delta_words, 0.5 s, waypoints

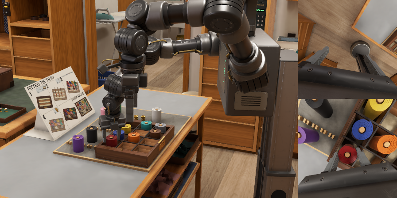R -167 804 1722, -9 97 23, 94 0 35, 53. L -48 450 1161, 0 100 0, 6 0 100, 110. Base. Camera 894, 0 34 94, 100 0 0

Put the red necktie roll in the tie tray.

R down 6 open 14 L right 0 B500500500
